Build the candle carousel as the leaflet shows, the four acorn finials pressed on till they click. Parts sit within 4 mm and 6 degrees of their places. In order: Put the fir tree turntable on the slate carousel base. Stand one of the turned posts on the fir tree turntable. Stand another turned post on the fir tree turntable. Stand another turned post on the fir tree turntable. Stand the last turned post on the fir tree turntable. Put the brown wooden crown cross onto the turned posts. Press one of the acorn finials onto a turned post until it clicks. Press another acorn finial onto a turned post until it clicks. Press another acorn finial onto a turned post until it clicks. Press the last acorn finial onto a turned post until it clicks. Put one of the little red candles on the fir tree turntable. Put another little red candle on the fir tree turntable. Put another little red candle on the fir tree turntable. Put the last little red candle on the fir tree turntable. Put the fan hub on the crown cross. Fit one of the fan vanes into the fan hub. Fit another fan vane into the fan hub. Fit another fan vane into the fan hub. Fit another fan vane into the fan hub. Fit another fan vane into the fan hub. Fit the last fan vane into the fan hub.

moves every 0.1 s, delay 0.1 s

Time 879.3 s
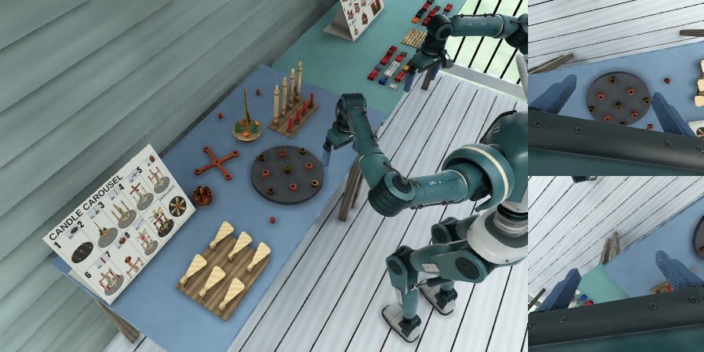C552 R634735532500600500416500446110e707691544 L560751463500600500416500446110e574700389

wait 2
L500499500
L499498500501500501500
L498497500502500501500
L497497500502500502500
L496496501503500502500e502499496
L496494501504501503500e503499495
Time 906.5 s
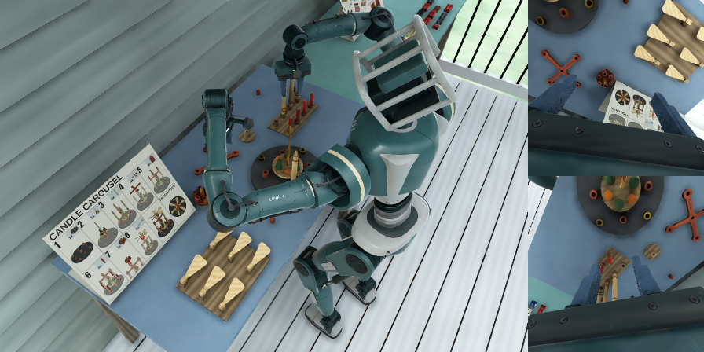C552 R524744534500600500405500470046e595694558 L468741455500600500471500404110e477714386

R496522562
R497523562
R497522559e499515506
R497520553
R497517542
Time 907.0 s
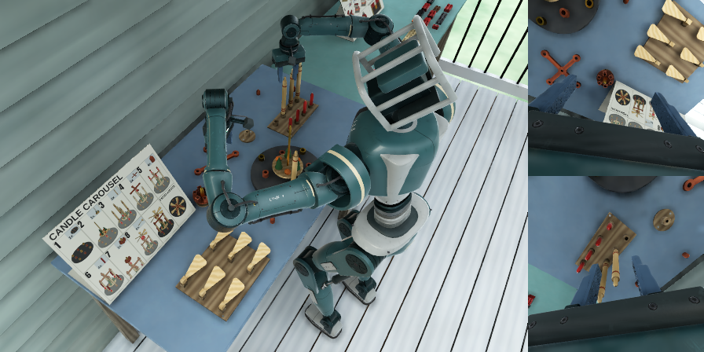C552 R522755567501600499405500470046e596704563 L467740455500600500471500404110e477714386

R498516528
R498512516
R498507507
R499504502
hold
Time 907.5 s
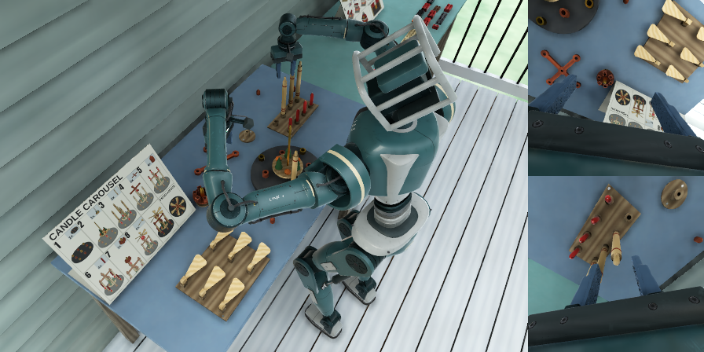C552 R522762578500600500405500470046e595708563 L467740455500600500471500404110e477714386

hold
hold
R500505499
R500512499
R500520500
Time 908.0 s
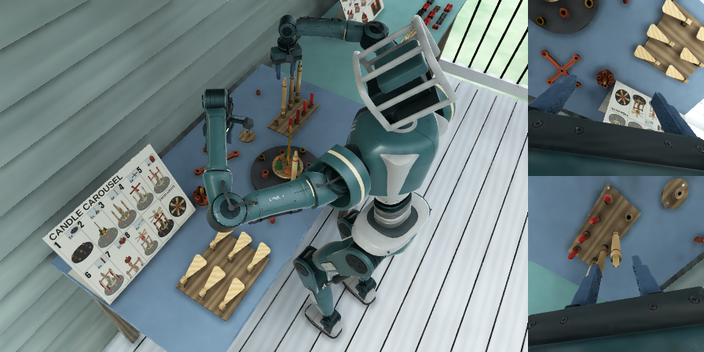C552 R522764577500600500405500470046e595709564 L468740455500600500471500404110e477714386

R500523500
R500523500
R500519500500500500486
R500515500e499503500
R500510500500500500460e499501500
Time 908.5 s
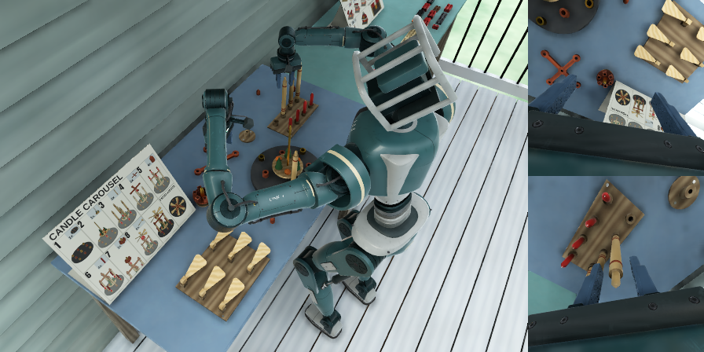C552 R522775577501600500405501470032e595714565 L467741455500600500471500404110e477714386

R499505500
R500502500
hold
R500500500
R500495500
R500488500
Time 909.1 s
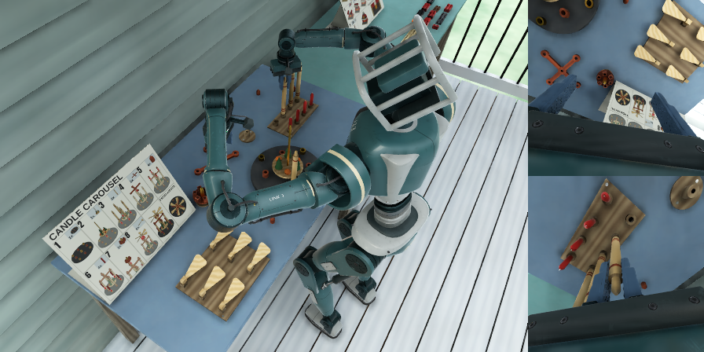C552 R522776577501600500405500470017e595714565 L467741455500600500471500404110e477714386

R500481499
R499479496
R496483483
R492488468
R489491453e491488492
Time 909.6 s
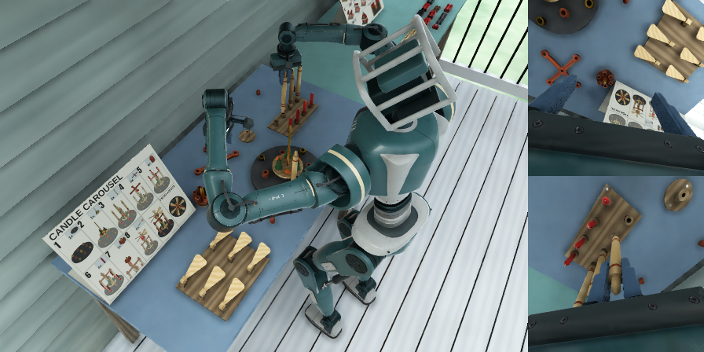C552 R520768573500600500405500470017e594709563 L468740455500600500471500404110e477714386

R487493443
R486494440
R486494439
R486493439
R486493439e477491479
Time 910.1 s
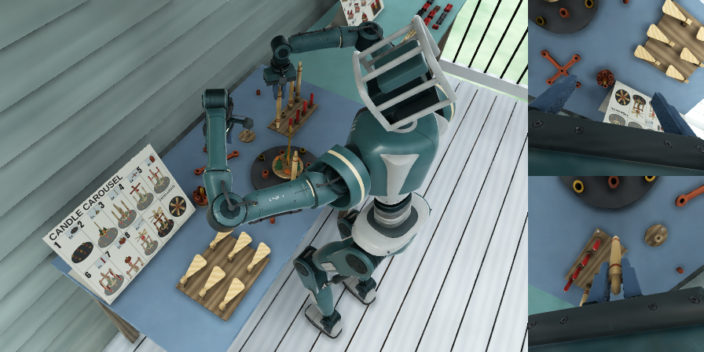C552 R513764542500600500405500470017e585705556 L467740455500600500471500404110e477714386

R486494439e475490475
R486494440
R486494440
R486495441
R488499447
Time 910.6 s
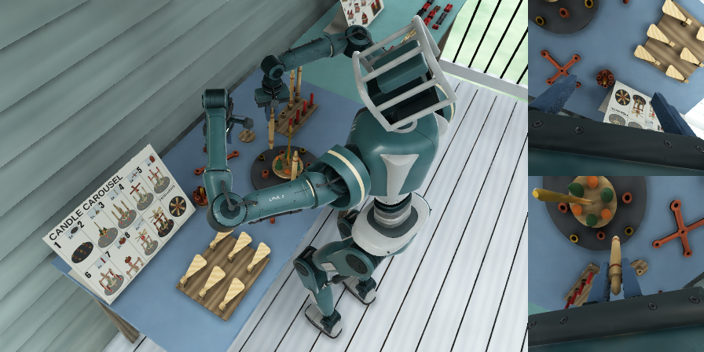C552 R506760510501600500405501470017e571702541 L467740455500600500471500404110e477714386

R490503456e481499472
R493508470
R496511483
R498510493
R499506498
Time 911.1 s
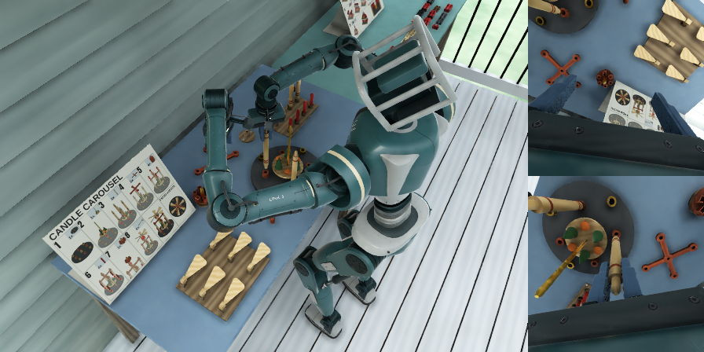C552 R502763493500600500405500470017e565703532 L467740455500600500471500404110e477714386

R500503500
hold
hold
hold
R500503501
R500507501
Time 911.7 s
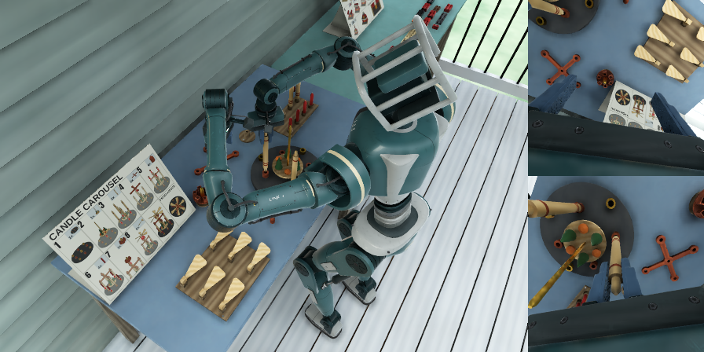C552 R502765493500600500405500470017e565704532 L467740455500600500471500404110e477714386

R500509501
R500508500
R500509500
R500510499
R500511500
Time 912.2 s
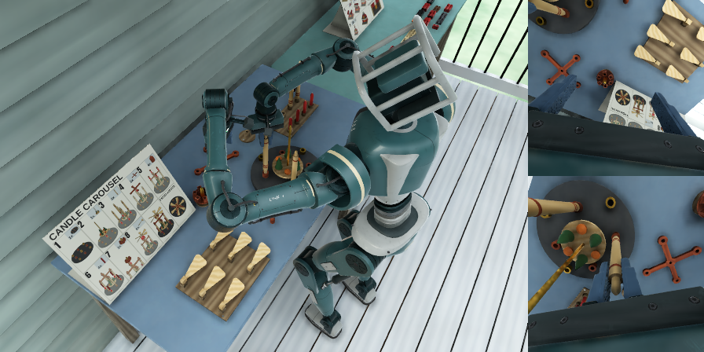C552 R502769493500600500405500470017e564706533 L467740455500600500471500404110e477714386

R500510500
R500506500
hold
hold
R500501500500500500517
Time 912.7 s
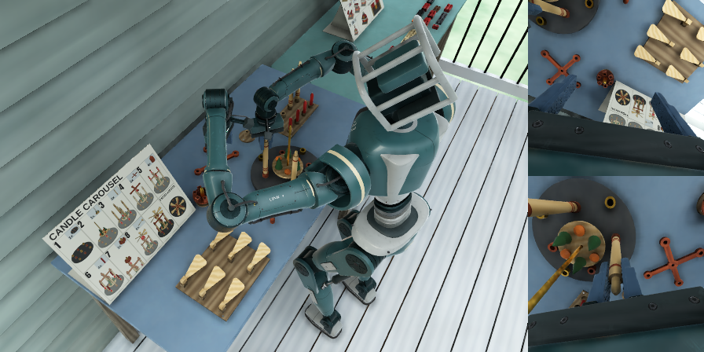C552 R502772493500600500405500470017e564708533 L468740455500600500471500404110e477714386

hold
hold
hold
hold
hold
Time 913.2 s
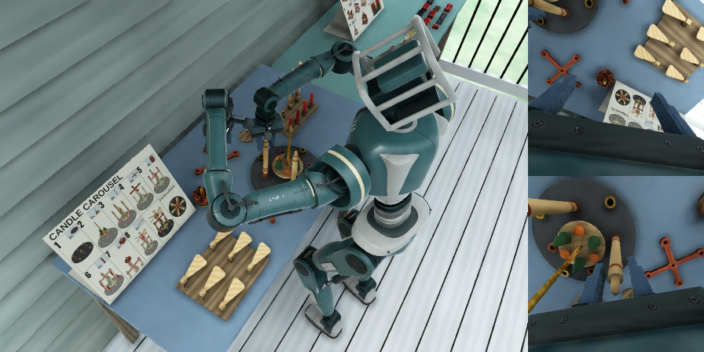C552 R502773493500600500405500470034e564708533 L467740455500600500471500404110e477714386

R500496500
R500488500
R500481500
R500476501e503485497
R499473501500500500512
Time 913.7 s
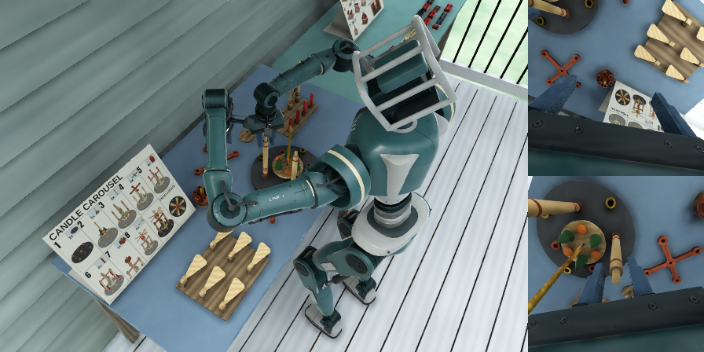C552 R502766493500600500405500470034e565704532 L467740455500600500471500404110e477714386

R500472500
R502477505
R504484516
R508492531
R513498546
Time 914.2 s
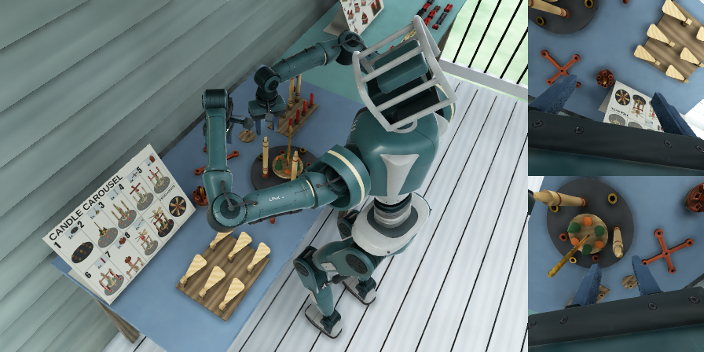C552 R503755500500600500405500470046e569699536 L467740454500600500471500404110e477714386

R516502557e526500535
R518503561e529501534
R518503561e530504532
R518503561e529505528
R518503562e528505525
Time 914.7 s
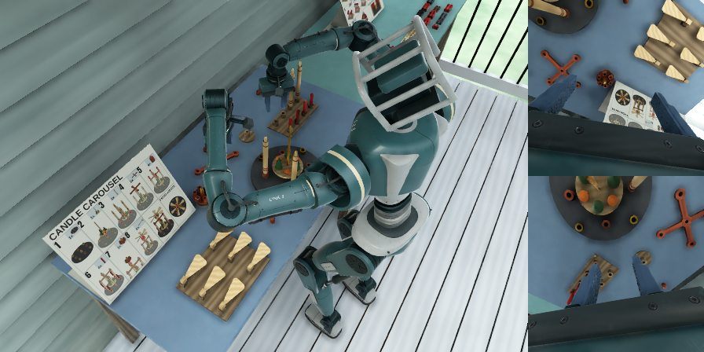C552 R513757531500600500405500470046e584701554 L467740455500600500471500404110e477714386

R518503562e525505521
R518503562
R517503562
R517503562
R518502562
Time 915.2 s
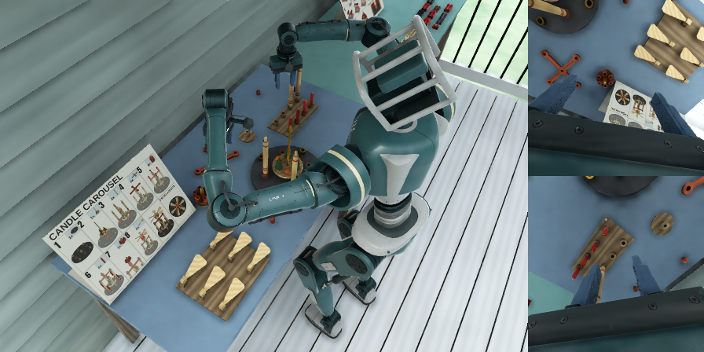C552 R522758564500600500405500470046e597705563 L467740455500600500471500404110e477714386

R517502558e511505507
R515503551e507503504
R511503541
R508505529
R505507517
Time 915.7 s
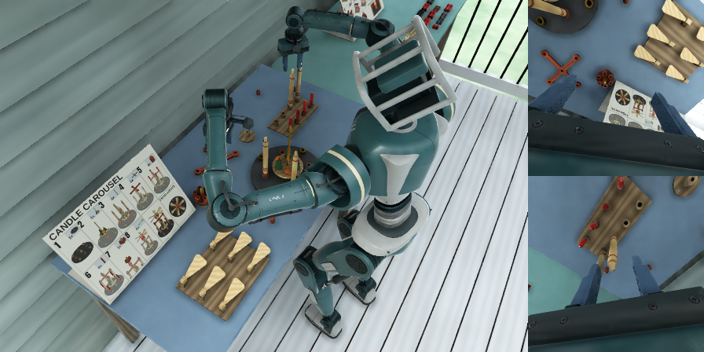C552 R529760589500600499405500470046e600708566 L467740455500600500471500404110e477714386

R502506507
R500504502
hold
hold
hold
R500506499
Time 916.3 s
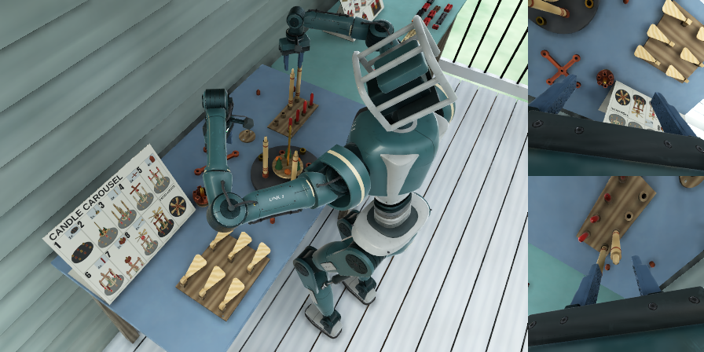C552 R530762591500600500405500470046e600709566 L467740455500600500471500404110e477714386

R500512498500500499500
R500519498
R500522499
R501523500
R500521500500500500486
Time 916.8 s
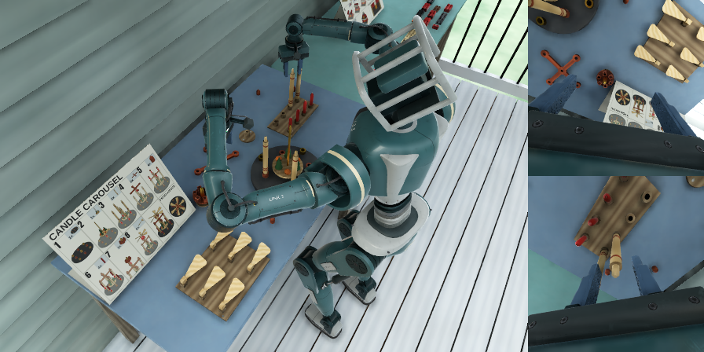C552 R530771590501600500405501470046e600714567 L467740455500600500471500404110e477714386

R500516500
R500510500500500500460
R500505500
hold
hold
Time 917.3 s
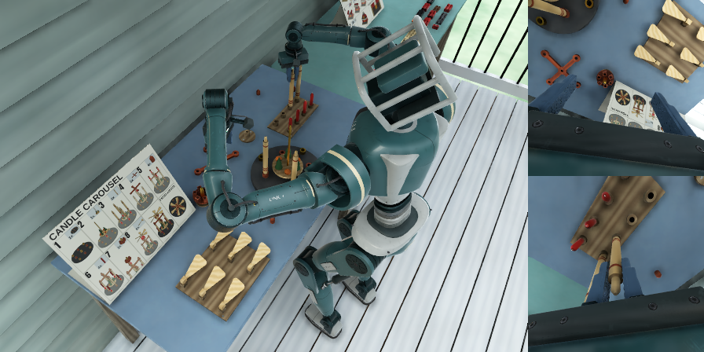C552 R530776590501600500405501470017e600716568 L468740455500600500471500404110e477714386

R500499500
R500494500
R500486500
R500479500e500488498
R501473497e500485498
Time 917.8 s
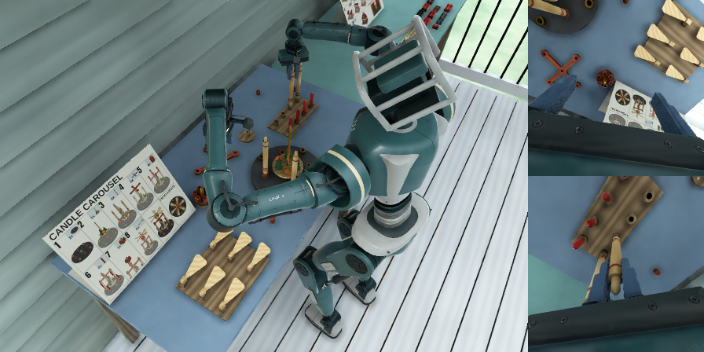C552 R530771590501600500405501470017e600713567 L467740455500600500471500404110e477714386

R502465486e506480498
R504460473e511476498
R506462457
R509470446
R510480439
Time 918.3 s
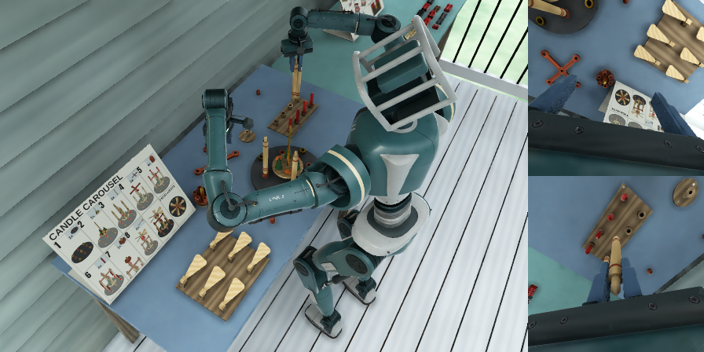C552 R532753573501600501405501470017e606702567 L467740455500600500471500404110e477714386

R510487436
R510495434e504486496
R510501433e499488495
R510506433e493493495
R510511434e488495494
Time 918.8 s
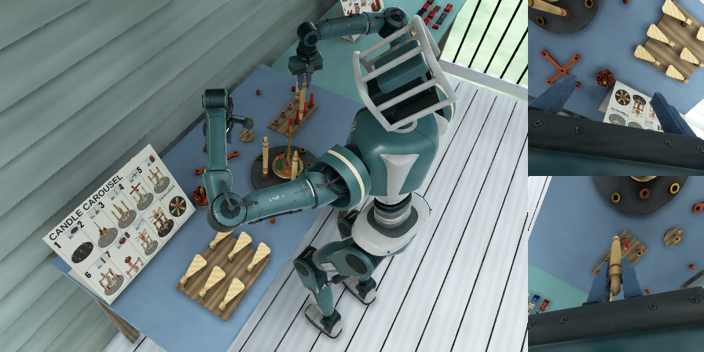C552 R538751539501600501405501470017e607696565 L468740455500600500471500404110e477714386

R510515436e483495491
R510518437e478495489
R509520442
R507519450
R505517464
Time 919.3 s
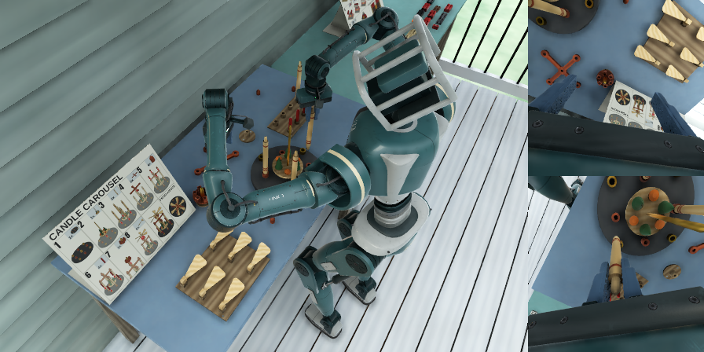C552 R543760508501600500405501470017e596694559 L467740455500600500471500404110e477714386

R503514477
R502511488
R501507495
R500503499500499501500
hold
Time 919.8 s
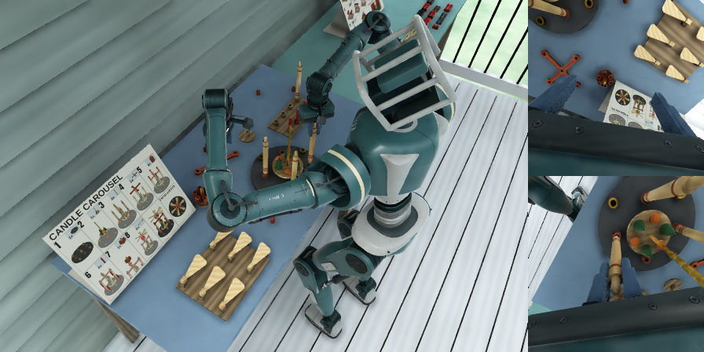C552 R544764501501600500405501470017e591695557 L467740455500600500471500404110e477714386

R500500500500500500500
hold
R500501500
R500504501
R500507501
R500508500
R500508500
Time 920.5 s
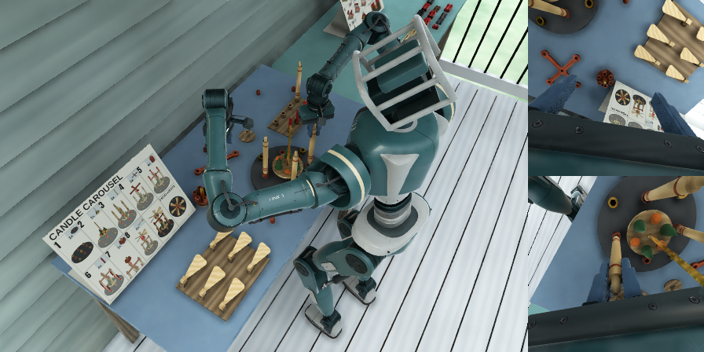C552 R544767501501600500405501470017e591697557 L467740455500600500471500404110e477714386

R500509500
R500510500
R500511500
R500510500
R500506500
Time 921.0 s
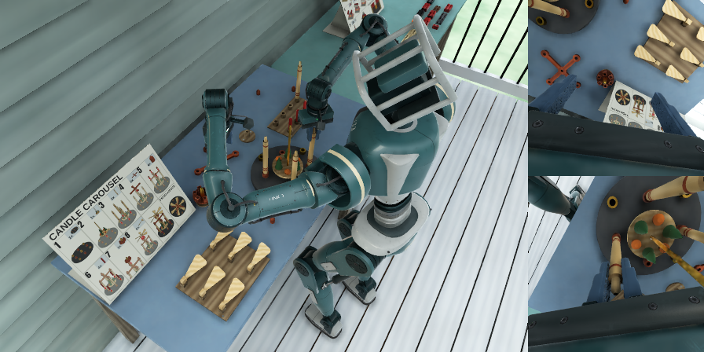C552 R544772501501600500405501470017e590699557 L467740455500600500471500404110e477714386

hold
hold
R500501500500500499517
hold
hold
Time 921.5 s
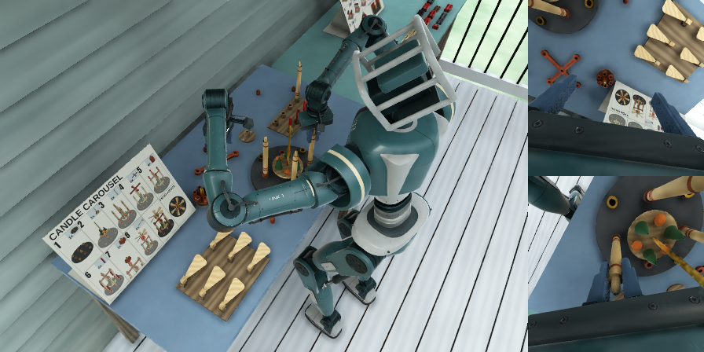C552 R544773501501600500405501470026e589700557 L467740455500600500471500404110e477714386

hold
R500496500
R500488500
R500481500500500501500e506488498
R500476500
